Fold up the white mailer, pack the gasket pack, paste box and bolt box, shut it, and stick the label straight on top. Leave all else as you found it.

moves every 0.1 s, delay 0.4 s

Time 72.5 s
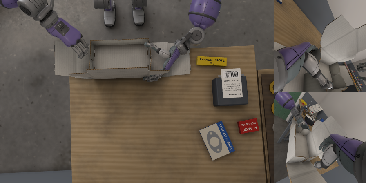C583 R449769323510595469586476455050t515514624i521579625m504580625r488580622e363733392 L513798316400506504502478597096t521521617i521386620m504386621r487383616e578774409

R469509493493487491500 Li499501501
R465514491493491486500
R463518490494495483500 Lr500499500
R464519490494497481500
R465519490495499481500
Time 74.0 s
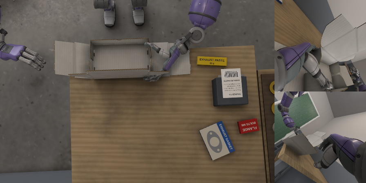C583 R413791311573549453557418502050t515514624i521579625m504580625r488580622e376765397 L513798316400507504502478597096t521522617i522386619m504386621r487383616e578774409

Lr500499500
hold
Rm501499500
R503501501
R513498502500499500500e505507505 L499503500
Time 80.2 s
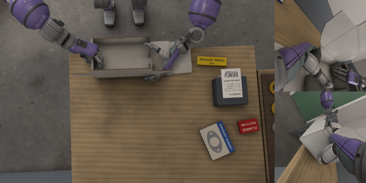C583 R460805316513583446599487504005t515539622i521558623m504560624r488561622e379763391 L513798317400506504502477597096t522520619i522388621m504388623r487387618e578774409

R501500500497500503500t503528486i500488495m500491496r501495498
Rt503529486i499487495
R501499500499500501500t503530485i499486494m501490496
Rt504531484
hold
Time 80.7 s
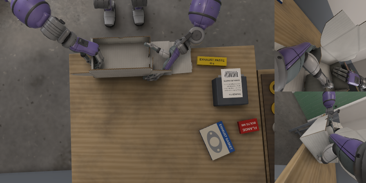C583 R460804316510581443600491504004t516539623i521558624m504559624r487561622e379763391 L513798317400506504502477597096t522521619i522388621m504388623r487387618e578774409

Rt504532483i499484494m500489495
Rt504533482i499484493
hold
R500501500t504535480i499483492m501488494r500495498
R500503500500501498500
R500505500
R500505500500500497500
R500505500 L500503500
R500508500
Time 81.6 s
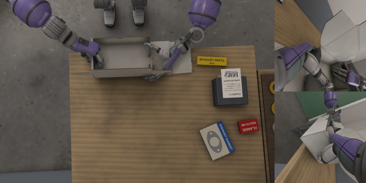C583 R460804316508581442600493505003t516540623i522557624m504558625r487560621e379763391 L513798317400506504502477597096t522521619i522388621m504388623r487387618e578774409

R500510500
R500509501500500500500
R500509501
hold
Rm501487493r501494498
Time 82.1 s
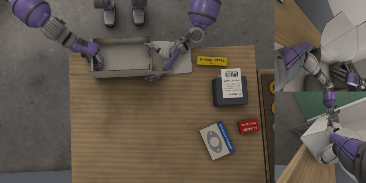C583 R461806316511580442599490504003t516539623i523557624m504558624r487560621e379764392 L513798317400506504502477597096t523520619i521388621m504388623r487387618e578774409

R500509501t502523490i498490496m501492496r501496499
R500511501t500504499i499498500m500499500r500499500
R500513501t500499500i500501500m499501500r500501500
R500515501t500499500i501502500m499502500r500502500
R500516501t501499500i501502500m500502500r500503500
R499517500t501500499i501502500m500502500
R499518500i500501500m500501500r500501500
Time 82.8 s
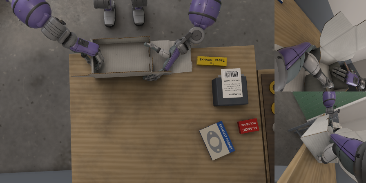C583 R461806316511581442599489504006t514537624i522557624m504559625r487561622e379764392 L513798317400506504502477597096t523520619i521388621m504388623r487387618e578774409

Rt502502499i500499500
Rt502503499
Ri500498500
Rt503504499
Rt503505499
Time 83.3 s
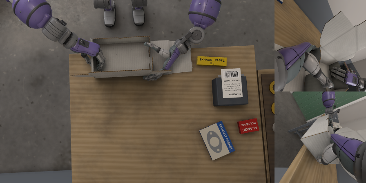C583 R462807316512582444599488504012t514533623i523559624m504561625r487563622e380764391 L513798317400506504502477597096t523520619i522388621m504388623r487387618e578774409

hold
R497515500t502499499i499504500m500503500r500502500
R498510500496499504500t502498500i499506501
R498504499496499505500t502496500i498506501m500503500r500502500
R498499499496500505500t500496501i499504501m500502501
R498496499497500504500t499497501
R499496499497500503500
Rt499499501i499501500
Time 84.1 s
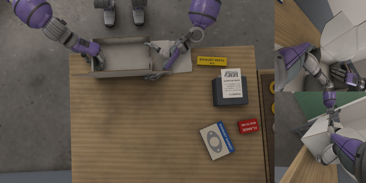C583 R461807316509582444600492505016t516532623i522563625m504564625r487565622e380764391 L513798317400506504502477597096t523520619i522388621m504388623r487387618e578774409

hold
hold
hold
hold
R500500501
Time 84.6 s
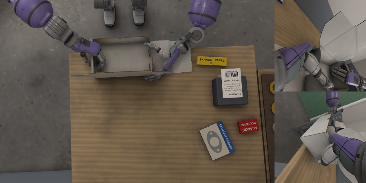C583 R461805316506581441600496504022t515528625i521565625m504565625r487565622e380764390 L513798317400506504502477597096t523520619i521388621m504388623r487387618e578774409

R500500502
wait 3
R500504501500499496500t500502500m500499500r500498500 Lt493497501i500502501m500501500r500499500
R500506501501499493500t500507498i500498499m500498499 L499503501t493493502i500504502m500502500
R500505501501499495500t500502500i500498500m500498500 L499503502t493489503i499507502m500503500r500501500
Rt500504499r500495500
